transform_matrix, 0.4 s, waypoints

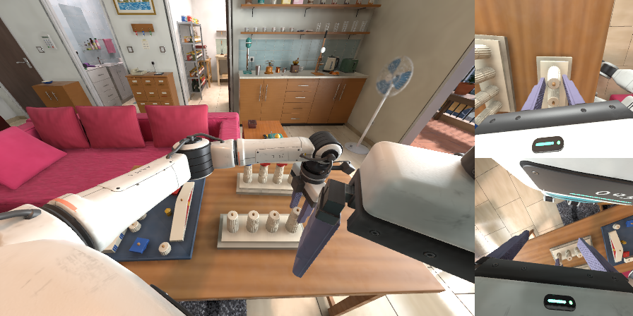R 248 -61 373, 0 0 -100, 1 100 0, 128. L 511 13 129, 0 0 -100, -79 -61 0, 45. Base. Camera 146 41 593, 69 38 -61, 48 -88 0
right matrix: -1.000 0.009 -0.002 0.248 0.009 1.000 -0.001 -0.061 0.002 -0.001 -1.000 0.373; gripper: 0.128
left matrix: 0.614 -0.789 0.002 0.511 -0.789 -0.614 0.000 0.013 0.002 -0.002 -1.000 0.129; gripper: 0.045
base: 0.000 0.000 0.000

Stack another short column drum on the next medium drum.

right matrix: -1.000 0.009 -0.003 0.248 0.009 1.000 -0.001 -0.060 0.003 -0.001 -1.000 0.374
left matrix: 0.614 -0.789 0.005 0.510 -0.789 -0.614 -0.002 0.013 0.004 -0.002 -1.000 0.135
